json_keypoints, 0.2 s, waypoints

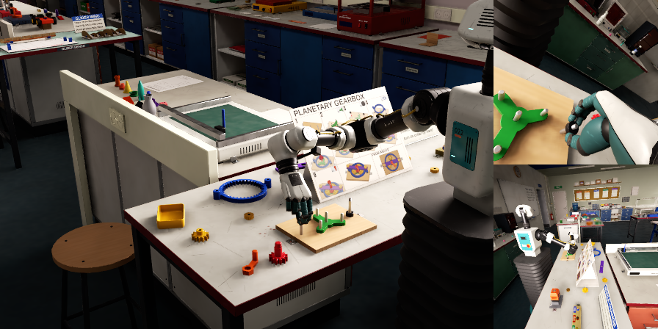R 357 -317 67, 0 0 -100, 9 100 0, 17, tips 15 29 125, 24 61 125, 7 62 125, -10 43 56, -22 42 51. Base. Camera 1120 1045 885, -37 -85 -38, -91 41 -3
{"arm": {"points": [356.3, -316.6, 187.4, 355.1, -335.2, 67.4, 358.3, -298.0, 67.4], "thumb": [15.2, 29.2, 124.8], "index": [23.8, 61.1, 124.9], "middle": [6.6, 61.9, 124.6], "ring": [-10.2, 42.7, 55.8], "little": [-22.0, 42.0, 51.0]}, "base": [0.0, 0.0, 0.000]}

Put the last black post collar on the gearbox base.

{"arm": {"points": [356.4, -316.7, 181.2, 355.8, -327.9, 61.2, 357.7, -305.7, 61.2], "thumb": [15.5, 36.4, 123.3], "index": [23.1, 57.6, 123.9], "middle": [5.8, 58.0, 123.2], "ring": [-10.3, 42.7, 55.8], "little": [-21.3, 41.1, 51.6]}, "base": [0.0, 0.2, 0.000]}
